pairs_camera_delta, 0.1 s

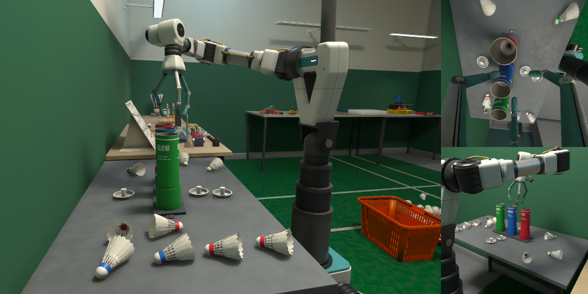R -166 -123 1029, 2 100 5, 99 -1 -15, 77, tips 0 -45 200, 39 22 200, -39 22 200. Base. Camera 374, 2 -98 -20

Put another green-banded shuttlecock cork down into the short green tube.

position x=-3 y=-3 z=+76 rotation rx=-2.9 ry=+1.2 rz=-1.3 grip=+1 thumb thumb_x=+0 thumb_y=-1 thumb_z=+0 index index_x=+0 index_y=+0 index_z=+0 middle middle_x=+0 middle_y=+0 middle_z=+0 | base forward=+0 left=+0 turn_left=+0.0
